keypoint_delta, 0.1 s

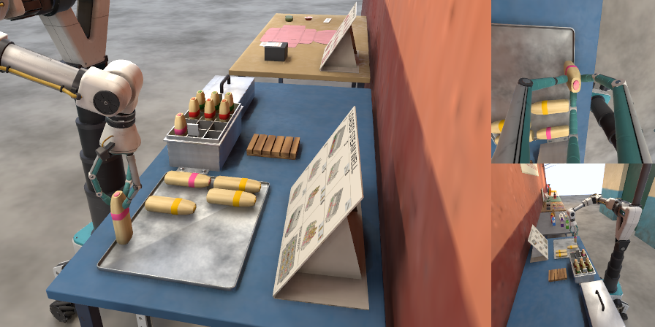R -298 576 861, -16 99 3, -73 -14 67, 25, tips 0 -18 199, 17 11 199, -17 10 199. Base. Camera 689, -1 49 87, 100 1 0

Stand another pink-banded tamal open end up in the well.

R500489501489498509511502489t500514496i482488493m517490494 B500500500
